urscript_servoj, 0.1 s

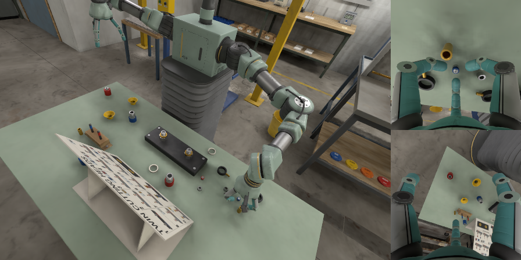R joints 123 68 -89 119 -120 143 89, 345 -349 310, 0 0 -100, 0 100 0, 142, tips 0 -82 147, 71 41 147, -71 41 147. L joints 73 71 -85 77 -120 93 -66, 459 552 11, 0 0 -100, 72 -70 0, 38, tips 0 28 132, 23 -13 132, -23 -13 132. Torso joints 345. Base. Camera 863 527 685, -62 -34 -71, -60 79 13
servoj([2.1473, 1.1948, -1.5598, 2.0842, -2.0887, 2.5030, 1.5611]) # right
rq_move(0) # right
set_thumb([0.000, -0.082, 0.147]) # right
set_index([0.071, 0.041, 0.147]) # right
set_middle([-0.071, 0.041, 0.147]) # right
servoj([1.2814, 1.2380, -1.4909, 1.3457, -2.1019, 1.6198, -1.1462]) # left
rq_move(188) # left
set_thumb([0.000, 0.028, 0.132]) # left
set_index([0.023, -0.013, 0.132]) # left
set_middle([-0.023, -0.013, 0.132]) # left
set_torso([0.345])
set_base([0.000, 0.000, 0.0000])

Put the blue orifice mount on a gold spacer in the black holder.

servoj([1.2659, 1.2349, -1.4891, 1.3398, -2.0954, 1.5996, -1.1400]) # left
rq_move(201) # left
set_thumb([0.000, 0.024, 0.133]) # left
set_index([0.020, -0.011, 0.133]) # left
set_middle([-0.020, -0.012, 0.133]) # left
